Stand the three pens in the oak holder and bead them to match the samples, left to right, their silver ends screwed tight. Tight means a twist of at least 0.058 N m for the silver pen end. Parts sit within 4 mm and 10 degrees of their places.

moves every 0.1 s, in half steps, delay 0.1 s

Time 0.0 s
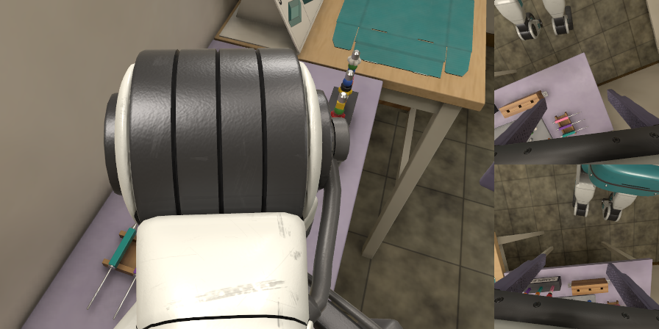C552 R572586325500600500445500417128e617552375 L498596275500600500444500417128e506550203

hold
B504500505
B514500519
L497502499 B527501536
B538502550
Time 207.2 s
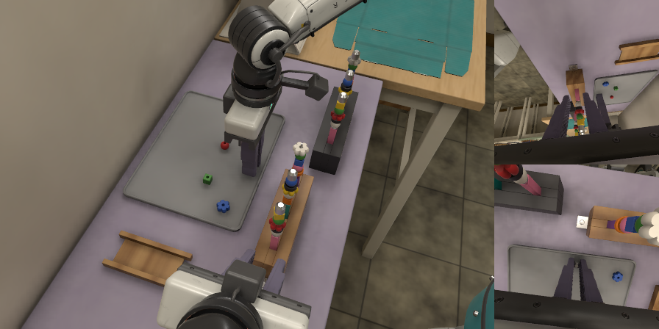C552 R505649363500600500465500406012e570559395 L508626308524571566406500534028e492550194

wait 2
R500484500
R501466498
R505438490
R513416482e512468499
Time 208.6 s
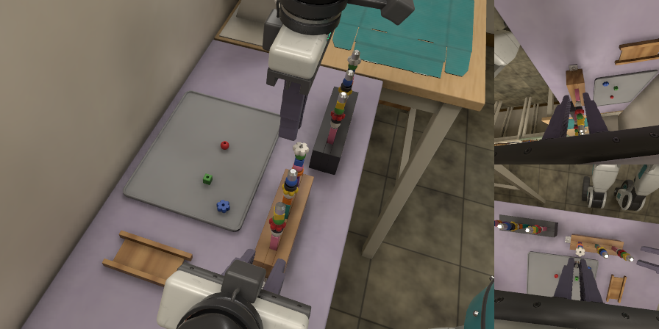C552 R519608349499600500465500406012e579545395 L508626308524571566406501534028e492550193

R514488492499500498500
hold
hold
hold
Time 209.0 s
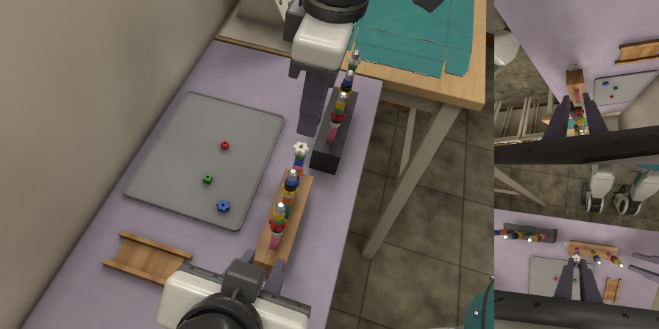C552 R523604347500600500465500406012e580544395 L508626308524571566406500534028e492550193

R498518501e500498500
R496534501
R496538501
R498536501
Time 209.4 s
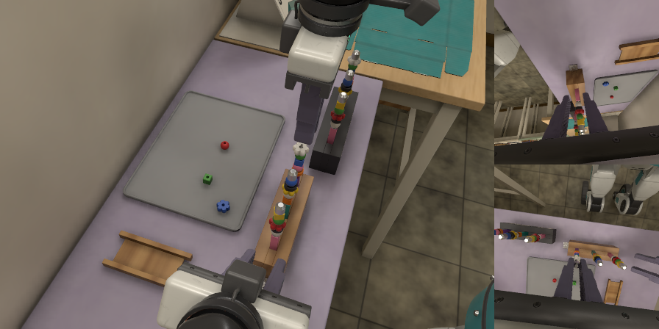C552 R522609347500600500465500406012e580544395 L508626308524571566406500534028e492550194

R501528498
R505518496
hold
hold
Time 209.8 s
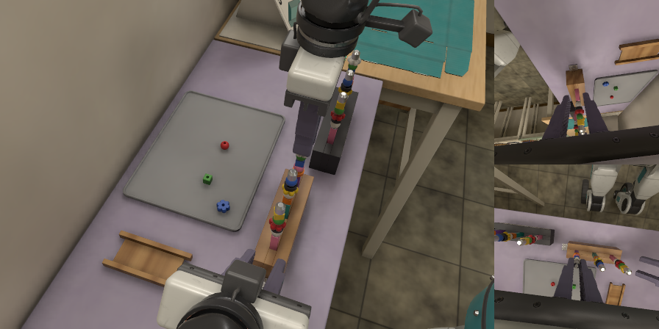C552 R522614346500600500465500406012e579546395 L509626308524571566406500534028e492550194

hold
R500504500500544500500
R500504500500590500500e504492499
R500504500500606500500
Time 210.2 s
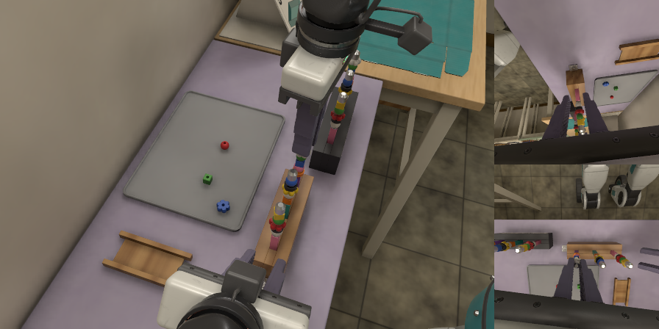C552 R522614346500600500445500417012e579546395 L509626308524571566406500534028e492550194

R501504502500608500500e503488497
R501504502498610501500
R500504500498610501500
R502504499500608500500e503488497
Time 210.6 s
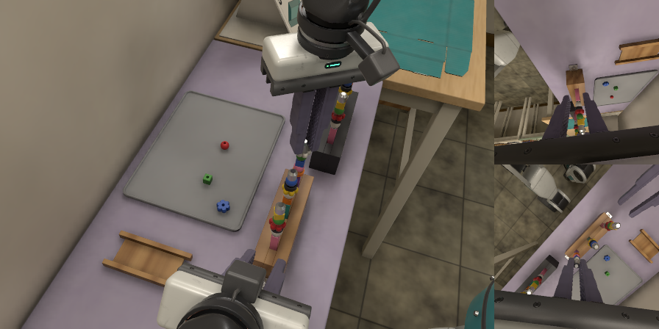C552 R522614346499600500401499484012e580544395 L509626308524571566406500534028e492550194

R502504499500608500500
R501504502500608500500e503486495
R501504502498608499500
R502504499498608499500
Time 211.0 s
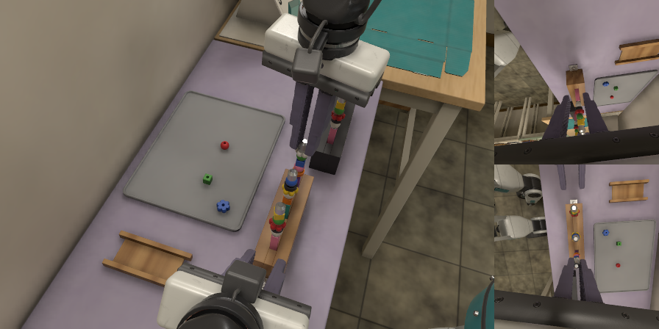C552 R522614346499600500420499560012e580541394 L509626308524571566406500534028e492550194

R502504499500610500500e500484492
R502504499500610500500
R502504499499608498500
R502504501499608498500
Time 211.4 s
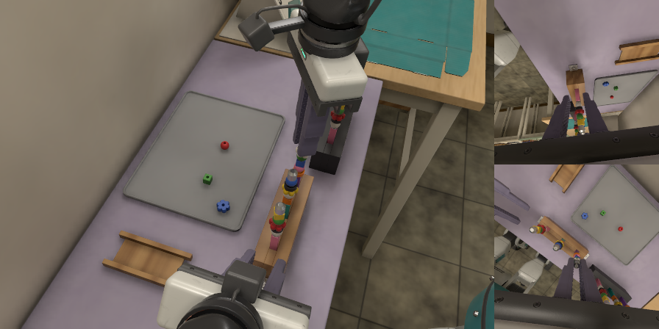C552 R522614346499600500491500600012e581538393 L509626308524571566406500534028e492550194

R500504500500608500500e498500501
R500504500500608500500
R501504502500608500500
R501504502500610500500e501504502
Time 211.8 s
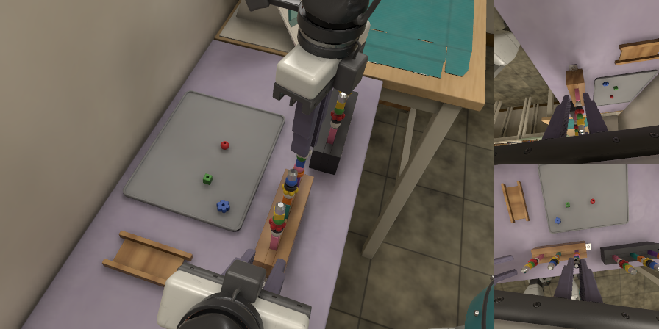C552 R522614346500600500558500581012e581537392 L508626308524571566406500534028e492550194

R502504499499610498500
R502504499499608498500
R500504500500608500500e501504502
R502504501500608500500
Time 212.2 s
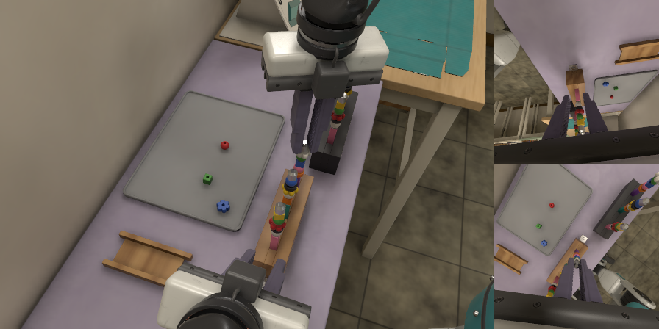C552 R522614346500600500599500513012e581537392 L509626308524571566406500534028e492550194

R502504501499602498515
R500504500499564498509
hold
hold
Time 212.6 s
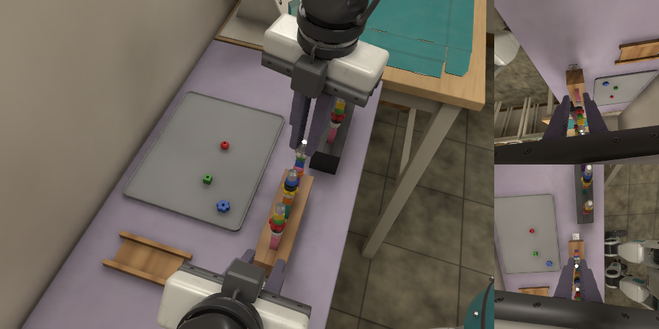C552 R522614346500600500585500447012e581537392 L509626308524571566406500534028e492550193

hold
hold
hold
hold
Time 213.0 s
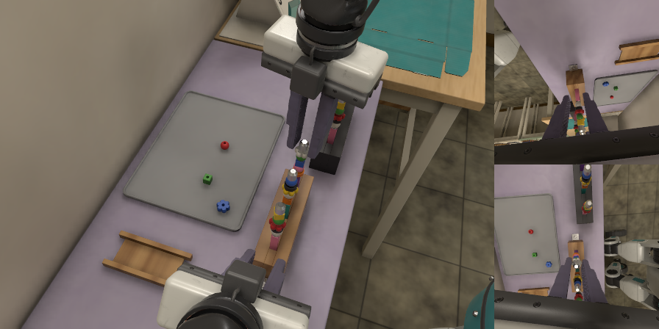C552 R522615346500600500585500447021e581537392 L508626308524571566406500534028e492550193

R500498500500494500500
R500498500500456500500
R500500500500414500500e500510506
R500500500500396500500
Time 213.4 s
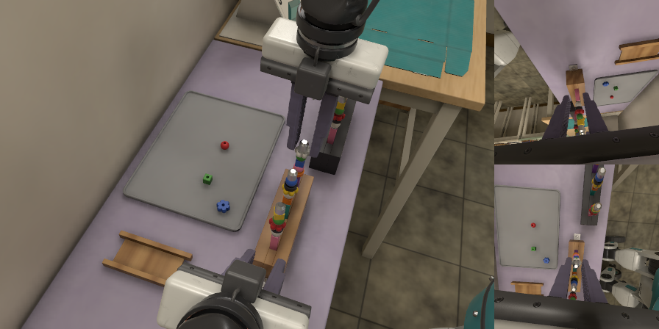C552 R522614346500600500595500468021e581538392 L508626308524571566406500534028e492550193

R500500500500392500500
R501502502500392500500e499512504
R500500500500394500500
R500498500500394500500
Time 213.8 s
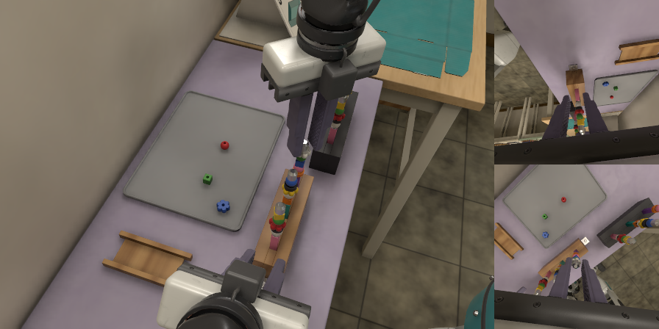C552 R523615346500600500592500539021e580540394 L508626308524571566406500534028e492550194

R500500500500392500500
R500502500500392500500e499508502
R500502500500392500500
R500500500500392500500
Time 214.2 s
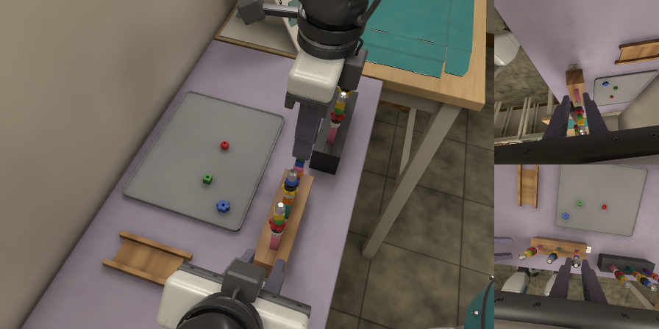C552 R522615346500600500525500597021e580543394 L508626308524571566406500534028e492550194

R500500500499394498500
R500500500500394500500e498506501
R500500500500392500500
R500498500500392500500
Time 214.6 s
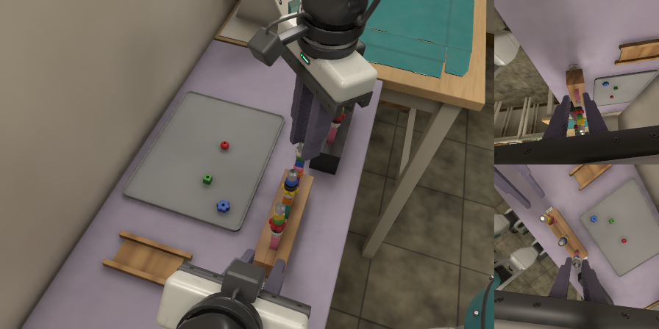C552 R522615346500600500446500584021e579546395 L508626308524571566406501534028e492550194

R500500500500392500500e499508502
R500502500500392500500
R500500500500394500500
R500500500499394498500e499508502
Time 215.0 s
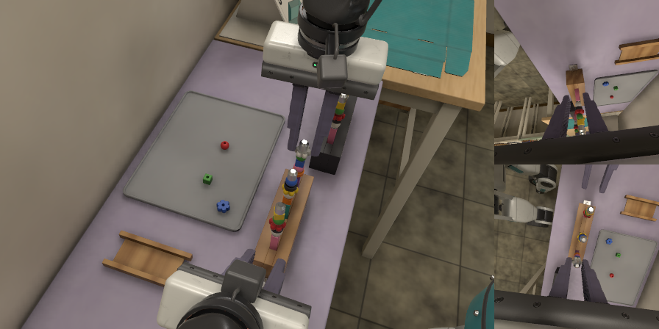C552 R523615346500600500401500517021e579548396 L508626308524571566406500534028e492550194

R500500500499392498500
R500500500502392499500
R500500500500394500500e498506501
R500500500500394500500
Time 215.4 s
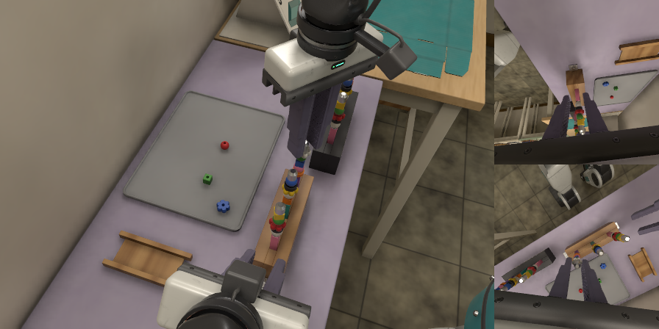C552 R522614346500600500420500440021e578550396 L508626308524571566406500534028e492550194

R500500500500392500500
R500500500500392500500e498506501
R498500501500392500500
R500500500500392500500
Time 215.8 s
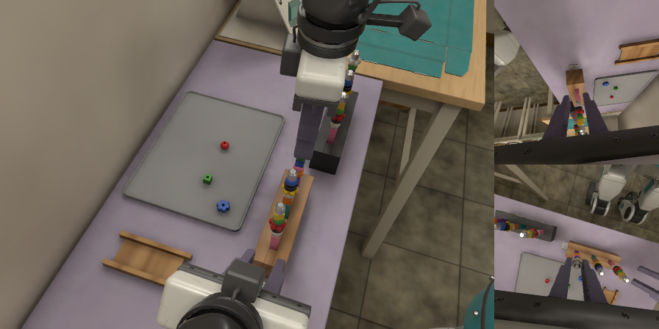C552 R522614346500600500490500401021e578552396 L508626308524571566406500534028e492550193

R500502500502400499500e496506501
R500500500502438499500
R500500500
R500500500500498500500
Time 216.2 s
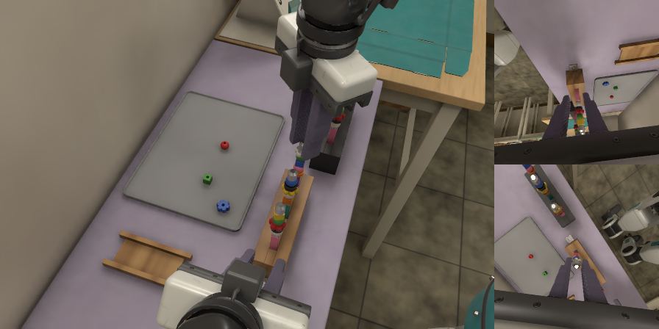C552 R522614346500600500547500412021e578553397 L508626308524571566406500534028e492550193

R500500500500500500486
hold
hold
hold
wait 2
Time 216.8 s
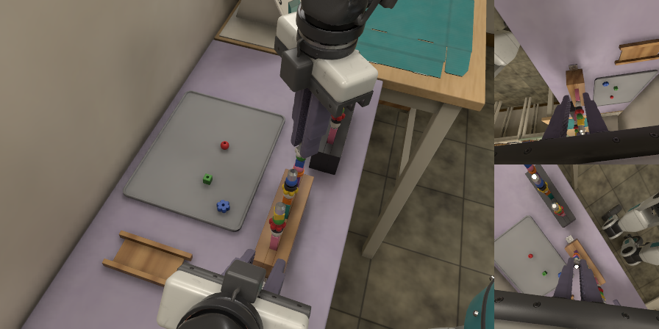C552 R522615346500600500547500412012e578553397 L508626308524571566406500534028e492550194

hold
hold
R500500500500546500504
R500500500500592500500e504490499
R500500500500606500500
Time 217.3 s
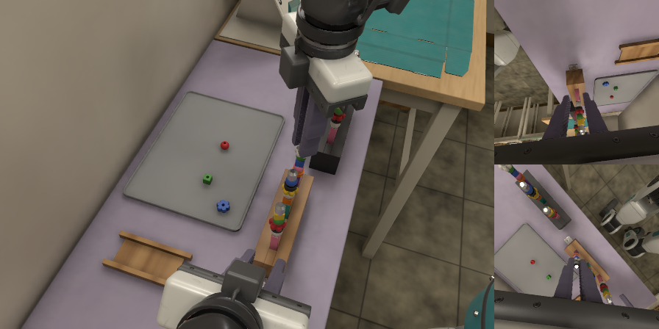C552 R522615346500600500524500403012e578553397 L508626308524571566406500534028e492550194

R500500500500606500500
R500500500500608500500e502492499
R500500500500608500500
R500500500500608500500
